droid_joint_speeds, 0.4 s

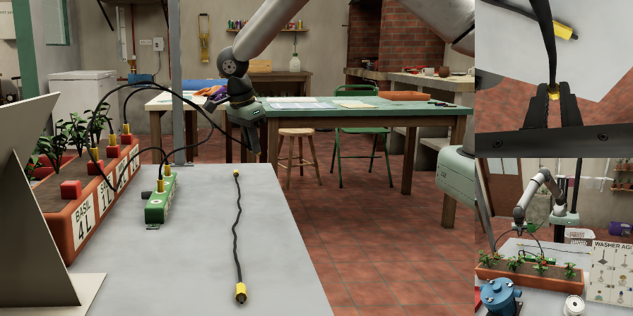R joints 23 45 -3 90 -14 54 -45, 509 -280 73, -23 -16 -96, 48 -88 3, 12. Torso joints 495. Base. Camera 579 821 316, -2 -97 -24, -100 3 -1

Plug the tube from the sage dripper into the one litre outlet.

[-0.13, -0.36, 0.17, 0.38, 0.31, -0.46, 0.35, 1.00, 0.000, 0.000, 0.000, 0.000]
